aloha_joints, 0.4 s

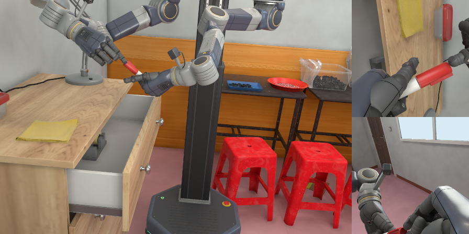R joints 53 71 -51 53 113 -93 -18, 546 -285 1161, -31 67 -67, 84 52 13, 0, tips 21 44 80, 16 55 127, 6 44 74, -10 40 66, -22 39 59. L joints -44 84 117 38 138 95 -159, 467 -246 1105, -72 -68 13, -38 55 74, 0, tips 65 -96 79, 23 -42 58, 6 -42 52, -12 -41 47, -30 -43 47. Torso joints 666. Camera 1514 -71 1371, -93 -4 -36, -7 100 6
[-0.772, 1.474, 2.036, 0.659, 2.412, 1.652, -2.766, 0.00, 0.065, -0.096, 0.079, 0.023, -0.042, 0.058, 0.006, -0.042, 0.052, -0.012, -0.041, 0.047, -0.030, -0.043, 0.047, 0.923, 1.246, -0.890, 0.929, 1.972, -1.631, -0.319, 0.00, 0.021, 0.044, 0.080, 0.016, 0.055, 0.127, 0.006, 0.044, 0.074, -0.010, 0.040, 0.066, -0.022, 0.039, 0.059, 0.666]

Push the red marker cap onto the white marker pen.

[-0.764, 1.475, 2.024, 0.636, 2.402, 1.654, -2.766, 0.00, 0.065, -0.096, 0.080, 0.022, -0.043, 0.057, 0.005, -0.045, 0.053, -0.012, -0.043, 0.046, -0.030, -0.044, 0.047, 0.903, 1.311, -0.865, 0.834, 1.985, -1.684, -0.341, 0.00, 0.021, 0.044, 0.080, 0.017, 0.049, 0.125, 0.006, 0.043, 0.075, -0.010, 0.040, 0.066, -0.022, 0.039, 0.060, 0.666]
